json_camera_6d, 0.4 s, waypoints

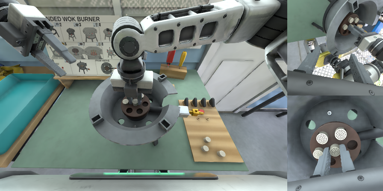R -31 19 351, -1 62 79, 100 7 -4, 21. L -225 -85 272, 59 71 38, 78 -39 -49, 62. Base. Head 0 52. Camera 496, 0 -62 -79
{"right": {"position": [-0.031, 0.019, 0.351], "rotation": [0.080, -0.784, 0.615, 0.997, 0.067, -0.045], "gripper": 0.021}, "left": {"position": [-0.225, -0.085, 0.272], "rotation": [0.206, -0.583, 0.786, 0.780, -0.387, -0.492], "gripper": 0.062}, "base": [0.000, 0.000, 0.000], "head": [0.000, 0.908]}

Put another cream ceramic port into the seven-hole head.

{"right": {"position": [-0.031, 0.021, 0.354], "rotation": [0.086, -0.784, 0.615, 0.996, 0.072, -0.048], "gripper": 0.000}, "left": {"position": [-0.225, -0.084, 0.272], "rotation": [0.206, -0.583, 0.786, 0.780, -0.387, -0.492], "gripper": 0.062}, "base": [0.000, 0.000, 0.000], "head": [0.002, 0.906]}
